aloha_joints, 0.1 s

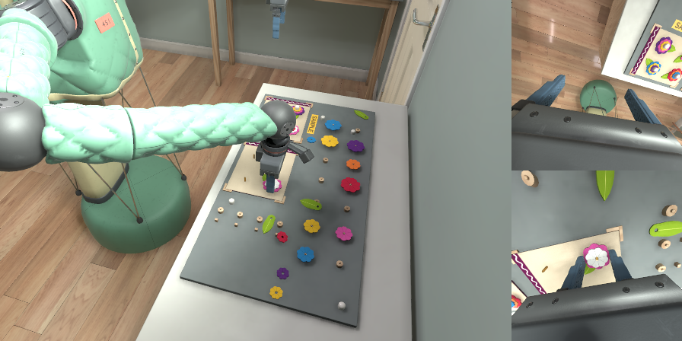R joints 106 58 -119 105 -86 72 48, 753 -374 34, 0 0 -100, -6 -100 0, 44. L joints 94 49 -84 118 -84 96 -110, 668 176 208, 0 0 -100, 0 -100 0, 110. Torso joints 580. Camera 839 -1006 739, -14 68 -72, 98 21 0
[1.641, 0.861, -1.466, 2.066, -1.464, 1.684, -1.928, 1.00, 1.845, 1.008, -2.083, 1.838, -1.507, 1.261, 0.846, 0.40, 0.580]

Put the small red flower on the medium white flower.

[1.641, 0.861, -1.466, 2.066, -1.463, 1.684, -1.928, 1.00, 1.864, 1.010, -2.084, 1.841, -1.495, 1.274, 0.844, 0.40, 0.580]
